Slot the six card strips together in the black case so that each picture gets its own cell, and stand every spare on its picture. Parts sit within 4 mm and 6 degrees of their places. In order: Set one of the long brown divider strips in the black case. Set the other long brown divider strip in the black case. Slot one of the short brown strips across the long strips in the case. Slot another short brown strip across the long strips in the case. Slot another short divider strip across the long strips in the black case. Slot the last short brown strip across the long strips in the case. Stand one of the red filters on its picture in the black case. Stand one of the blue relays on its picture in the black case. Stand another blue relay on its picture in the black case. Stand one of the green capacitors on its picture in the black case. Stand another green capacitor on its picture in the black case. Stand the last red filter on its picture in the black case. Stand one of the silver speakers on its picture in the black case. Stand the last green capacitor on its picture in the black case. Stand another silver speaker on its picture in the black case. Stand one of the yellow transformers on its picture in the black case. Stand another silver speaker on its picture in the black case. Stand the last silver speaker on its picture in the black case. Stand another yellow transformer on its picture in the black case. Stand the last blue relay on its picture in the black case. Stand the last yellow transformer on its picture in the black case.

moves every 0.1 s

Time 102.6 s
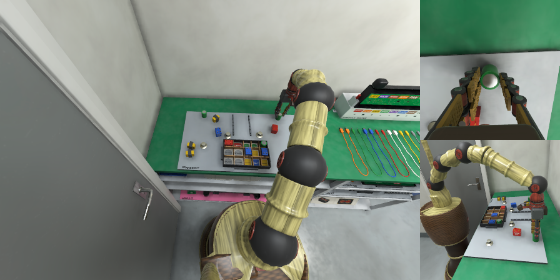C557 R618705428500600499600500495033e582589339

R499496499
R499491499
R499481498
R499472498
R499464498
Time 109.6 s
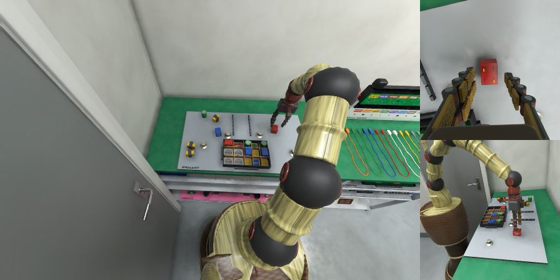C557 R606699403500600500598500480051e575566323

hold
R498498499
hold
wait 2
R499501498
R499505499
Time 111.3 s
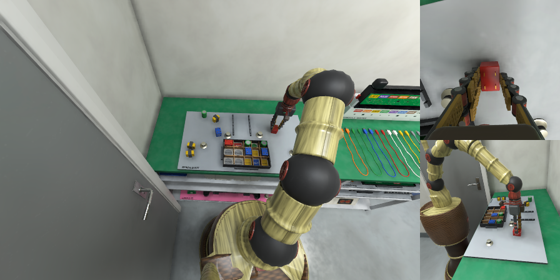C557 R606705403500600499598500480033e576569325

hold
R499498499501500500493
R499498499501500500504
hold
hold
R499495499
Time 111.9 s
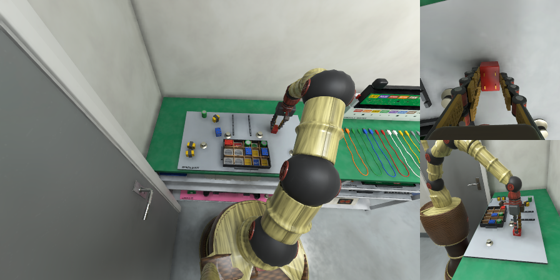C557 R606705403500600500598500480033e576569325

R499491499
R500481499
R499472498
R499463498
R497461497499502500500
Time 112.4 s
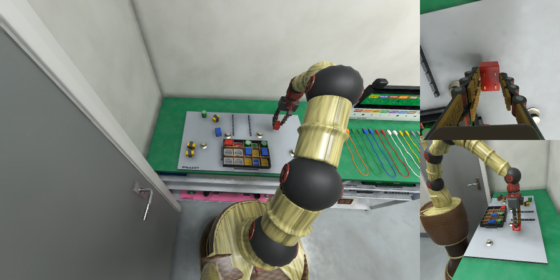C557 R606692403500600500598500479033e574563321

R489465494499507500500
R479475490500513500500
R466486483500522500500
R454493477500530500500
R447497474500534500500
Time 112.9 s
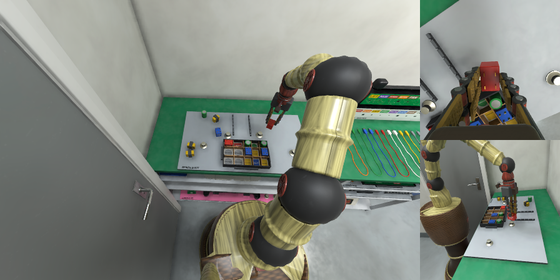C557 R589684395501600500583499444033e566553313

R444499473500536501500
R444502472500537501500
R445505472500538501500
R445508473500537501500
R446509473500536501500
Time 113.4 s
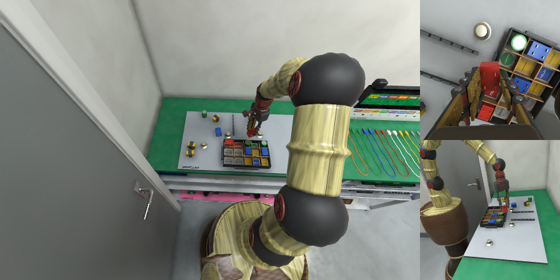C557 R560687382502600501530500405033e553546303

R452509476499532501500
R461507480499527501500
R476504488500518501500
R489501494500509501500
R497500497
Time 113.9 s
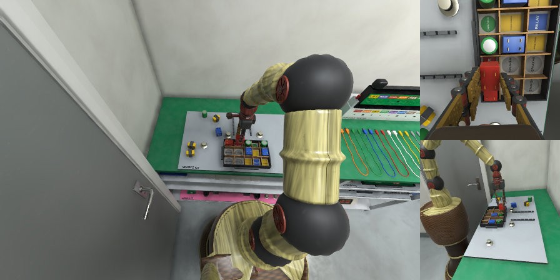C557 R546690375501600500495500400033e546545300

R500499498500501501500
hold
R501498499
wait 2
R502499500
hold
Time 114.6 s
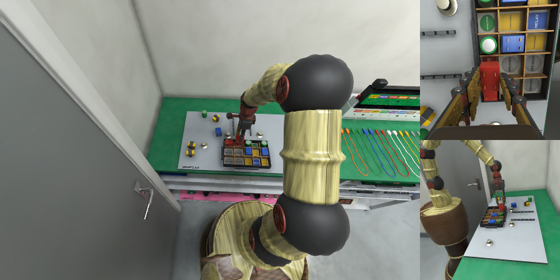C557 R546690374501600500495500400033e546545300

hold
R501498499
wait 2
R500502499
R500508499
R500518500500500499500
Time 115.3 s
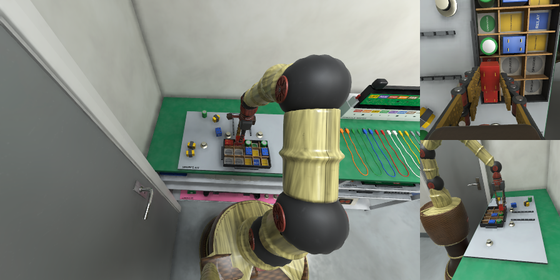C557 R546692375501600500495500400033e546546302

R501525500
R501524499
R501517499
R501508499
R500502499501500500510
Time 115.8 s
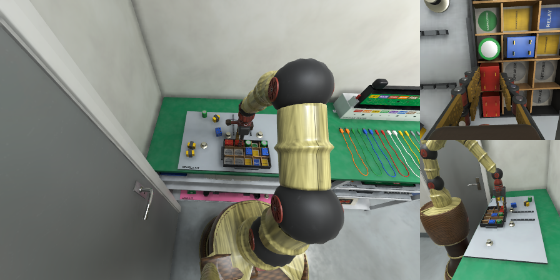C557 R546703374502600499495499400033e546551308

R500499499501500500505
hold
hold
hold
hold
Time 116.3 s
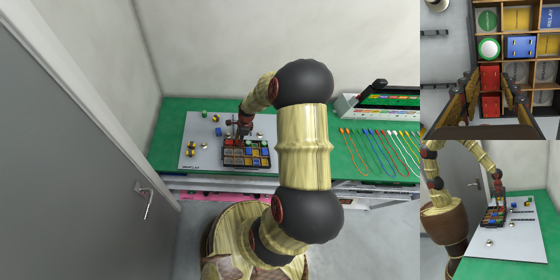C557 R546703375502600500495500400038e546551308

hold
hold
R501496499
R500491500500500500504
R499484501
R496480504
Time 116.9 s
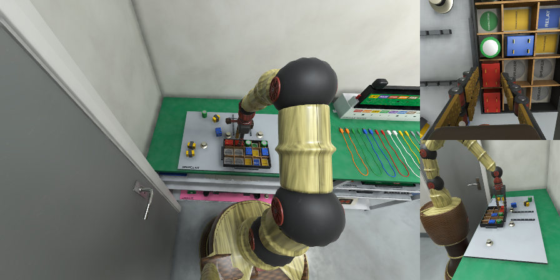C557 R545699375502600500495500400039e546550306

R488485515
R479493528499500501500
R472501535
R472503536
R480502525
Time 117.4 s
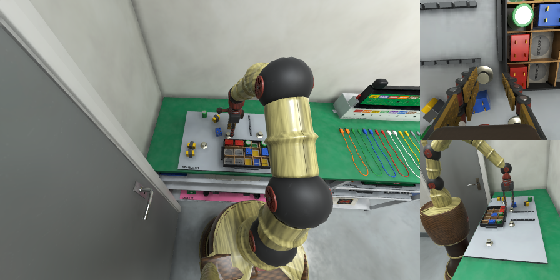C557 R533698391502600499495499400042e541554313

R490499513501500501500
R497498503
hold
hold
hold
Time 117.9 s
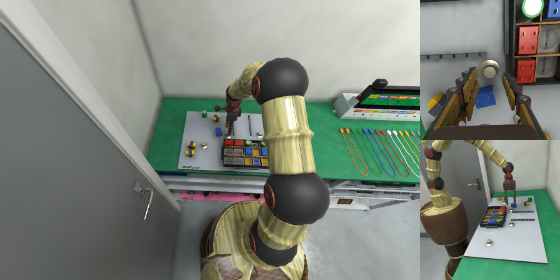C557 R532698393501600499495499400042e539556316

R501505499
R501510499
R501518499
R501521499
R501516499
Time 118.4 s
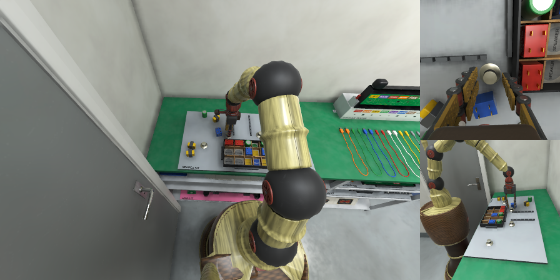C557 R532706393501600499495499400042e539560320

R500506499501500500476
R500500499
R501499498
R501499499
hold
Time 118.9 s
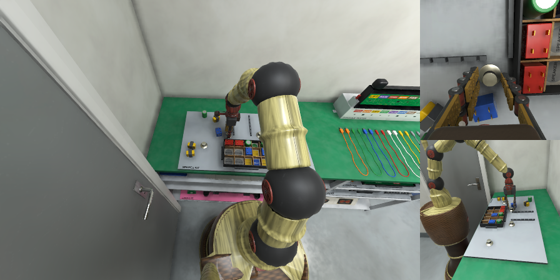C557 R532708393501600500495500400035e539561320

hold
R501499499
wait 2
R501499499500500500493
R501498499500500500504
R501496499
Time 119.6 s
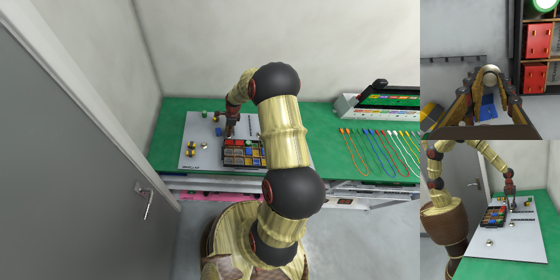C557 R532708393501600500495500400024e539561320

R501491499
R501480499
R500471499
R500465498
R501465495
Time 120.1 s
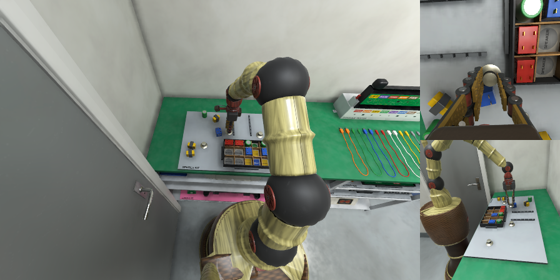C557 R532695393501600500495500400024e540555315

R501475486
R500487473
R499498457
R499503447
R499506446
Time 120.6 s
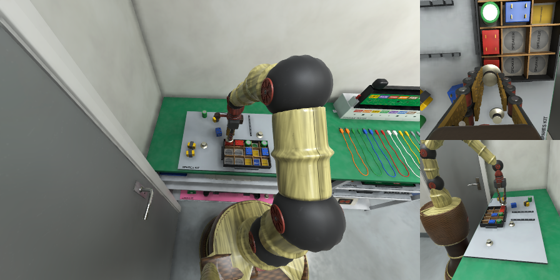C557 R531692373501600501494501400024e540546302

R499504454
R500503470
R501501484
R501500495
hold
